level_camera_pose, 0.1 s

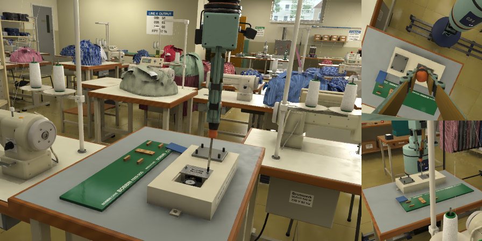R 97 186 744, 0 100 0, -15 0 -99, 32. Base. Camera 417, 2 28 96, 100 -5 0
R524546436500600500485500401032 B500500500

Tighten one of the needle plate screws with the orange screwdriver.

R524546436500600500520500402000
